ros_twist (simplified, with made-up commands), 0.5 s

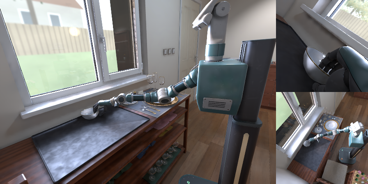R 801 23 801, 51 26 -82, 72 38 57, 30, tips 15 24 124, 21 69 125, 4 69 125, -13 70 122, -28 72 109. Base. Camera 104 696 1245, 43 -85 -31, -90 -43 -7

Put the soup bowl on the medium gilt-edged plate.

twist: {linear: {x: 0.000, y: 0.000, z: -0.001}, angular: {x: 0.00, y: 0.00, z: 0.00}}
gripper: {position: 0.020}
thumb: {thumb_x: 0.000, thumb_y: 0.010, thumb_z: 0.000}
index: {index_x: 0.000, index_y: -0.011, index_z: 0.000}
middle: {middle_x: 0.000, middle_y: -0.008, middle_z: 0.000}
ring: {ring_x: 0.000, ring_y: -0.014, ring_z: 0.000}
little: {little_x: 0.000, little_y: -0.013, little_z: 0.000}
cmd_vel: {linear: {x: 0.000, y: 0.000}, angular: {z: 0.000}}
